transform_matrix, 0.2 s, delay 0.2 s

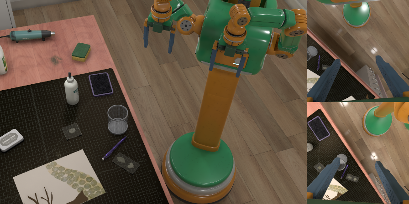R 204 -259 355, 0 0 -100, 0 100 0, 80. L 279 -6 393, 0 0 -100, 0 100 0, 80. Camera 1323 -14 1371, -64 -14 -76, -28 96 6
right matrix: -1.000 0.000 0.000 0.204 0.000 1.000 0.001 -0.259 0.000 0.001 -1.000 0.355; gripper: 0.080
left matrix: -1.000 -0.003 -0.002 0.279 -0.003 1.000 -0.001 -0.006 0.002 -0.001 -1.000 0.393; gripper: 0.080

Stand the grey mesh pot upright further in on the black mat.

right matrix: -0.996 0.088 0.018 0.206 0.088 0.996 0.000 -0.261 -0.018 0.002 -1.000 0.352; gripper: 0.036
